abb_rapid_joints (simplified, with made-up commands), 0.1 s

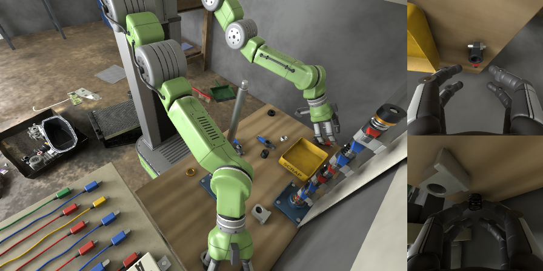R joints 7 35 14 25 -21 -50 -24, 737 -376 755, 50 -44 -74, 66 75 0, 20, tips 18 -17 147, 18 19 147, -18 13 145, -18 -13 145. L joints 3 4 37 46 4 -53 -61, 699 255 771, 66 15 -74, -22 97 0, 48, tips 18 32 147, 18 -31 146, -18 -31 146, -18 32 146. Torso joints 693. Base. Camera 694 -448 1285, -46 48 -75, 68 73 5
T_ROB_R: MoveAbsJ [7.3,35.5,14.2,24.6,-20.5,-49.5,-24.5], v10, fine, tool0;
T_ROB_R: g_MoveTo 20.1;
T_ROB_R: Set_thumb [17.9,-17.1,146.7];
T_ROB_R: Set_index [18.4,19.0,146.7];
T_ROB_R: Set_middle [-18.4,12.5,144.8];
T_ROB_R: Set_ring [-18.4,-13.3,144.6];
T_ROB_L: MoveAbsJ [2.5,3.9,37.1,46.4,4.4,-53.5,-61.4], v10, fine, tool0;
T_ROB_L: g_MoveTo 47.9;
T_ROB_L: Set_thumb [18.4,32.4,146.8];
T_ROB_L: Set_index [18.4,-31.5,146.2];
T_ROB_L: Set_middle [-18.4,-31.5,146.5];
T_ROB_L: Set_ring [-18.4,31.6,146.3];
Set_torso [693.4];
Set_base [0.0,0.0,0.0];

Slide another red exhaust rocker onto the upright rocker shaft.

T_ROB_R: MoveAbsJ [7.3,35.6,14.1,24.5,-20.6,-49.5,-24.5], v10, fine, tool0;
T_ROB_R: g_MoveTo 4.2;
T_ROB_R: Set_thumb [18.9,-3.0,139.9];
T_ROB_R: Set_index [18.4,-1.5,137.9];
T_ROB_R: Set_middle [-18.4,-1.1,138.3];
T_ROB_R: Set_ring [-18.4,-0.3,138.6];
T_ROB_L: g_MoveTo 48.2;
T_ROB_L: Set_thumb [18.4,32.6,146.3];
T_ROB_L: Set_index [18.4,-31.8,146.3];
T_ROB_L: Set_middle [-18.4,-31.8,146.5];
T_ROB_L: Set_ring [-18.4,31.7,146.5];
Set_base [0.1,0.1,0.0];
